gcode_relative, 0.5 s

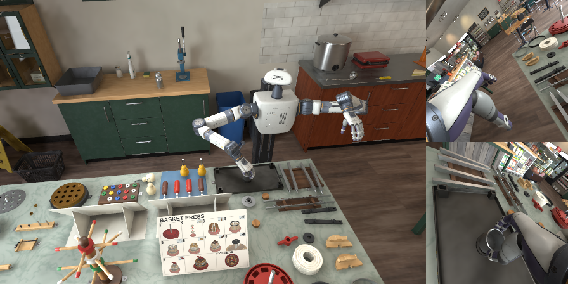R 454 -272 57, -7 8 -99, 71 71 1, 48, tips 15 14 124, 24 77 125, 6 76 125, -10 43 56, -22 42 51. L 500 300 351, 26 2 -97, -96 -8 -26, 96, tips 15 12 123, 21 -106 124, 4 -106 125, -13 -107 122, -28 -104 102. Base. Camera 1623 -580 1274, -78 6 -62, 10 99 -3

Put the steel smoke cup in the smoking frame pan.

T1 G91 G1 X3.0 Y-3.4 Z-6.3 A-0.9 B-0.6 C0.0 S32.5
